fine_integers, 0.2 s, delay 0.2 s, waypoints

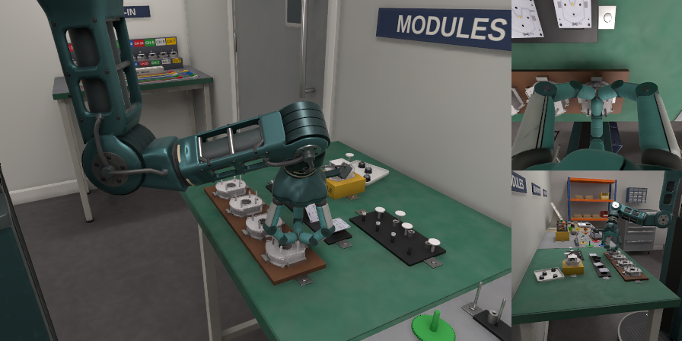R 333 -116 31, 0 0 -100, -65 -76 0, 7, tips 0 -12 135, 10 6 135, -10 6 135. Base. Camera -44 -535 429, 52 75 -42, 82 -57 -2
33267,-11562,3135,-29477,10854,-13,695,0,-1175,13494,1011,583,13473,-1032,596,13543,0,0,0

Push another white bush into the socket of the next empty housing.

33267,-11562,5135,-29492,10782,52,1203,0,-1323,13537,1209,725,13569,-1203,672,13545,7,0,4
